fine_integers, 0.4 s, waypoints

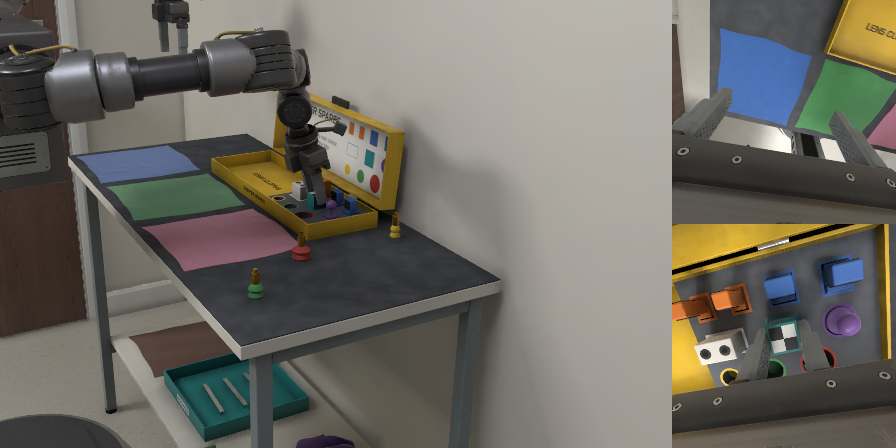R 650 -179 850, 26 -2 -97, -4 -100 1, 31. L 541 330 1093, 0 0 -100, 0 -100 0, 110. Base. Camera -215 -1605 1436, 50 78 -36, 85 -53 2
64964,-17892,84997,31035,-647,4079,3130,54083,32964,109269,31412,-2,-9,11000,0,0,0

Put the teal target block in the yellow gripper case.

64962,-17889,85022,31095,-614,4011,4230,54068,32928,109275,31413,-1,-6,11000,6,0,-5
